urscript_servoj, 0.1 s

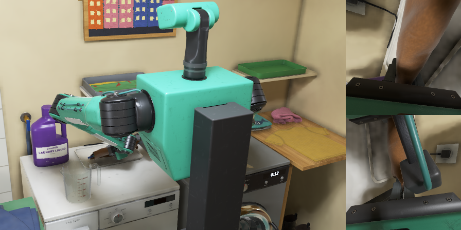R joints 50 34 -84 101 -3 -56 -13, 659 -94 98, 82 17 -55, 52 16 84, 4. L joints 76 11 -125 84 12 -69 39, 691 41 60, 84 7 -54, -52 -16 -84, 26. Torso joints 801. Base. Camera -1005 691 991, 80 -47 -38, -49 -87 5
servoj([0.8664, 0.5973, -1.4652, 1.7550, -0.0557, -0.9777, -0.2318]) # right
rq_move(246) # right
servoj([1.3248, 0.1933, -2.1743, 1.4669, 0.2096, -1.1977, 0.6739]) # left
rq_move(194) # left
set_torso([0.801])
set_base([0.000, 0.000, 0.0000])

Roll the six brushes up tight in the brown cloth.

servoj([0.8653, 0.5931, -1.4653, 1.7366, -0.0703, -0.9556, -0.2299]) # right
rq_move(243) # right
servoj([1.3227, 0.1869, -2.1753, 1.4464, 0.2120, -1.1841, 0.6717]) # left
rq_move(199) # left
